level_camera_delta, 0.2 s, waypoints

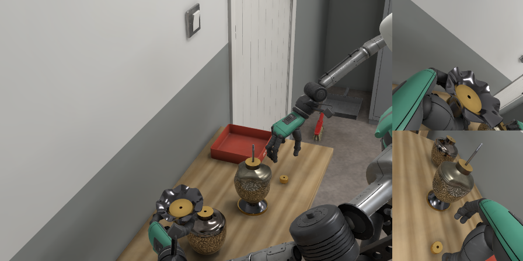R 235 982 1406, -4 100 -8, -91 -7 -40, 65, tips 15 7 125, 23 87 125, 7 86 125, -10 41 63, -22 40 57. L -78 844 973, 49 17 86, 87 0 -50, 39, tips 15 -19 124, 23 -71 126, 7 -74 125, -10 -43 56, -22 -42 51. Base. Camera 1094, -3 53 85, 100 5 0

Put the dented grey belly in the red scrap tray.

R496478490486523504501t500499500i500501500m500500500r500499501l500500501 L500500500500500500485t503471492i499513497m500515496r500501500l501501501 B500500500
